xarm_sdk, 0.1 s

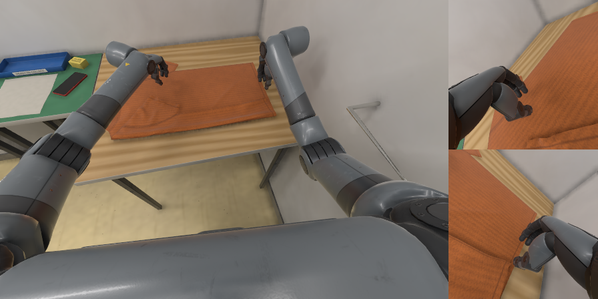R 701 -237 81, -9 -1 -100, 99 10 -10, 38, tips 17 19 124, 26 74 124, 6 74 124, -15 74 121. L 781 192 75, 16 -4 -99, -93 32 -17, 29, tips 17 -24 124, 26 -69 124, 6 -69 124, -15 -69 121. Base. Camera 112 -7 564, 50 -5 -86, -10 -99 0
right.set_servo_cartesian([701.1, -237.4, 81.2, -174.5, 0.0, 95.9])
right.set_gripper_position(336)
right.move_thumb(17.0, 19.5, 123.6)
right.move_index(26.0, 74.0, 124.4)
right.move_middle(5.6, 73.8, 124.3)
right.move_ring(-15.0, 74.1, 121.2)
left.set_servo_cartesian([781.4, 192.4, 74.7, -170.3, 1.0, -109.1])
left.set_gripper_position(254)
left.move_thumb(16.8, -24.1, 123.5)
left.move_index(25.5, -69.1, 124.5)
left.move_middle(5.6, -69.5, 124.3)
left.move_ring(-14.5, -69.0, 121.3)
base.move(0.0, 0.0, 0.0)

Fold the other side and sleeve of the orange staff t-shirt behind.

right.set_servo_cartesian([704.2, -237.3, 78.3, -174.3, -0.1, 96.0])
right.set_gripper_position(337)
right.move_thumb(17.0, 19.2, 123.6)
right.move_index(25.6, 74.2, 124.4)
right.move_middle(5.6, 74.0, 124.4)
right.move_ring(-14.6, 74.2, 121.2)
left.set_servo_cartesian([784.7, 192.4, 71.5, -170.5, 0.9, -109.1])
left.set_gripper_position(253)
left.move_thumb(16.7, -24.3, 123.5)
left.move_index(25.3, -69.1, 124.5)
left.move_middle(5.6, -70.1, 124.6)
left.move_ring(-14.9, -69.3, 121.2)
base.move(29.0, 0.0, 0.1)
